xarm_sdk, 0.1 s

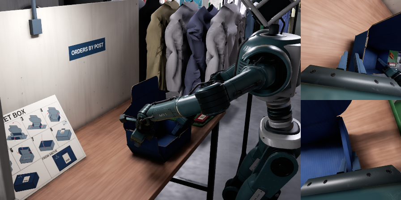R 424 -50 26, 50 -13 -86, -23 -97 1, 9. L 495 276 115, 34 -49 -80, -20 -87 45, 20. Base. Camera 69 1440 738, 29 -89 -34, -95 -31 1
right.set_servo_cartesian([424.1, -49.9, 26.2, 179.5, -31.2, -13.3])
right.set_gripper_position(69)
left.set_servo_cartesian([495.1, 275.9, 115.2, 150.6, -23.4, -0.2])
left.set_gripper_position(154)
base.move(0.0, 0.0, 0.0)

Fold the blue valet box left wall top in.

right.set_servo_cartesian([425.1, -48.8, 25.0, 179.4, -31.9, -13.2])
right.set_gripper_position(0)
left.set_servo_cartesian([485.5, 235.0, 118.9, 158.4, -24.5, -4.0])
left.set_gripper_position(428)
base.move(0.1, 0.0, 0.0)
